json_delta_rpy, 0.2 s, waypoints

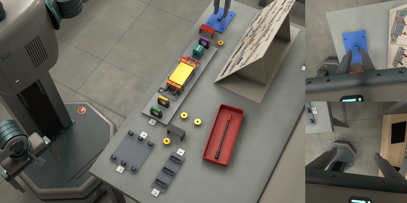R 436 -221 1025, 0 0 -100, 0 -100 0, 128. L 386 757 928, 0 0 -100, 98 21 0, 31. Base. Camera 1054 -260 2198, -39 34 -86, 72 69 -5

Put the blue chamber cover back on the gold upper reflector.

{"right": {"position": {"x": -0.1, "y": 0.0, "z": 0.0}, "rotation": {"roll": 0.1, "pitch": 0.0, "yaw": 0.0}}, "left": {"position": {"x": 0.0, "y": -0.1, "z": -4.1}}, "base": {"forward": -0.1, "left": 0.1, "turn_left": 0.0}}
